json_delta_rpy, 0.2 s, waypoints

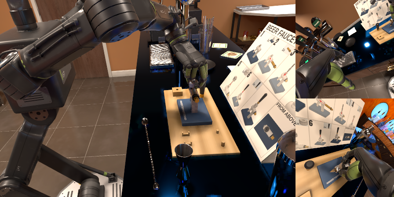R 547 -157 1076, 0 1 -100, 49 -87 -1, 23, tips 16 27 124, 24 64 125, 6 66 125, -10 43 56, -22 42 51. L 322 262 1250, 0 0 -100, -100 0 0, 96, tips 15 12 123, 21 -106 124, 4 -106 125, -13 -107 122, -28 -104 102. Base. Camera 329 -750 1406, 8 85 -53, 99 -14 -8

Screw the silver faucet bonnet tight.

{"right": {"position": {"x": -0.4, "y": -1.6, "z": 0.0}, "rotation": {"roll": -0.5, "pitch": 0.1, "yaw": -51.3}, "grip": 0.08, "thumb": {"thumb_x": 0.5, "thumb_y": 14.5, "thumb_z": -4.0}, "index": {"index_x": -1.1, "index_y": -6.0, "index_z": -1.1}, "middle": {"middle_x": 0.0, "middle_y": -7.1, "middle_z": -2.1}, "ring": {"ring_x": 0.6, "ring_y": -0.9, "ring_z": 0.1}, "little": {"little_x": 0.4, "little_y": 0.0, "little_z": -0.1}}, "left": {"position": {"x": -0.8, "y": -1.3, "z": 0.2}, "rotation": {"roll": 0.0, "pitch": -0.1, "yaw": 0.0}, "middle": {"middle_x": 0.0, "middle_y": 0.1, "middle_z": 0.0}}, "base": {"forward": -0.2, "left": 0.1, "turn_left": 0.0}}
